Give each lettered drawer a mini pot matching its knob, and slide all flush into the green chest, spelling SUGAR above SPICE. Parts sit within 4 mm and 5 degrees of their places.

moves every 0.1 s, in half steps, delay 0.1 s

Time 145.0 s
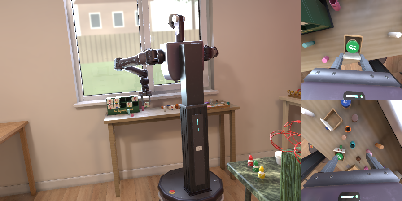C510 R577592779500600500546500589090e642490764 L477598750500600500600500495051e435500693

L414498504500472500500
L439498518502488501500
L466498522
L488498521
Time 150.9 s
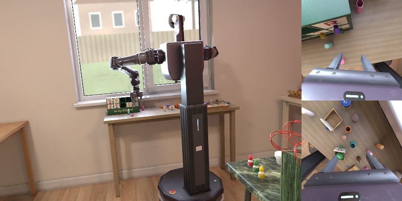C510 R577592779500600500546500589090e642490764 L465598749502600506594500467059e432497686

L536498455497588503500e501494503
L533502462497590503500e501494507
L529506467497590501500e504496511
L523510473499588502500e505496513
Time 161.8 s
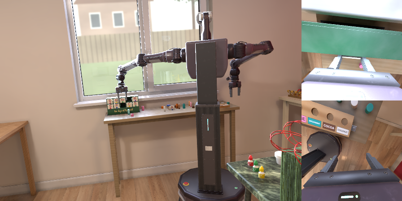C510 R686592748500600500587500549090e729490696 L428586763499600506599500514058e481493710

hold
hold
hold
L503498495500500500482
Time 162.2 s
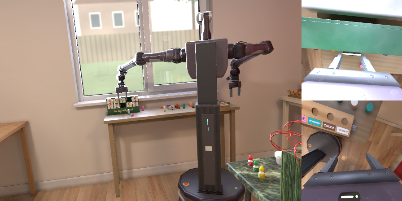C510 R686592748500600500587500549090e728490697 L428586763499600506599500514058e480493710

hold
hold
hold
hold
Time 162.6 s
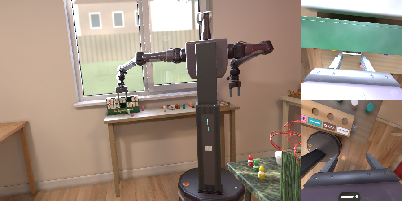C510 R686592748500600500587500549090e729490697 L428586763499600506599500514040e480493709

L501498498
L501496498
L499496506
L499498517
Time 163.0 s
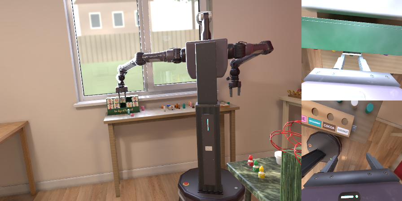C510 R686592748500600500587500550090e728490697 L428585763499600506599500514040e481493711

L501498518
L501498512
hold
L501496498
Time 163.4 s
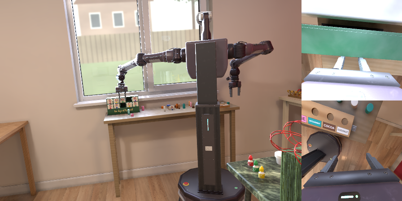C510 R686592748500600500587500549090e728490697 L427586767499600506599500514040e482495715

hold
hold
L505498480
L510498460502500501506
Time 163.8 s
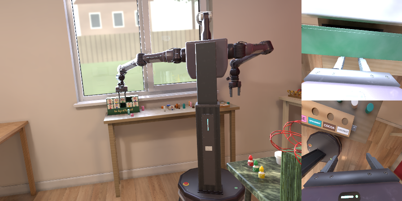C510 R686592748500600500587500549090e729490696 L427585767499600506599500514040e481494713

L517498440
L532498431e489486414
L557496454
L585498484503500499500
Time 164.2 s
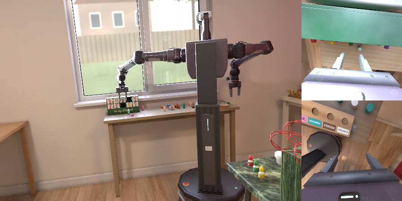C510 R686592748500600500587500549090e729490696 L435585754498600507599501514046e478490693

L606498505504500500500
L619498513504500500500
L622498517504500500500e502508463
L623500519507500499500
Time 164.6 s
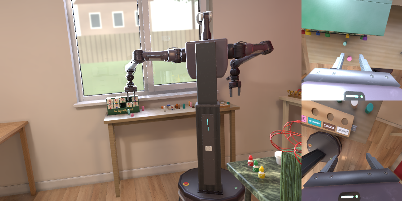C510 R686592748500600500587500549090e728490697 L456585756498599510599501514046e479490682

L620502527
L617506538504502500500
L615514551506502501500
L611522556506500501500
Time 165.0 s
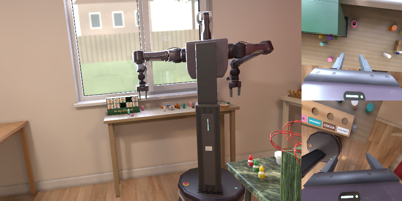C510 R686592748500600500587500549090e728490697 L483587764497599514599501514046e478491687

L607528560507500499500
L605530559
L605530559504500500500
L607530560506500501500
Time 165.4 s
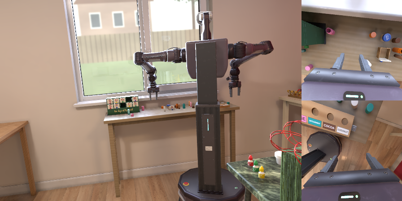C510 R686592748500600500587500550090e728490697 L506593777498598518599500514046e480493707

L607532560506500501500
L601530558506500501500
L587526549506500501500e542512590
L566520537506500501500e541508569
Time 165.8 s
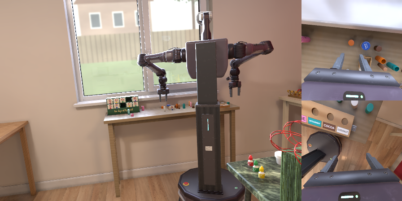C510 R686592748500600500587500549090e728490697 L531602792497597523599500514046e488497729

L544510525
L524506509
L510500502503500499500
hold
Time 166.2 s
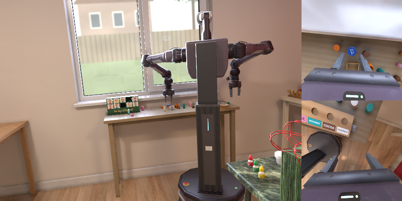C510 R686592748500600500587500549090e728490697 L538604796496597525599500514046e492498735

hold
L501500498
L500502500
L500516504
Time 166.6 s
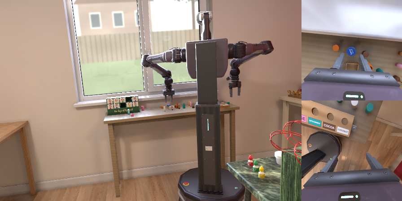C510 R686592748500600500587500549090e728490697 L538604796497597525599500514046e492498735

L498532508
L498534508
L499528506
L498518504
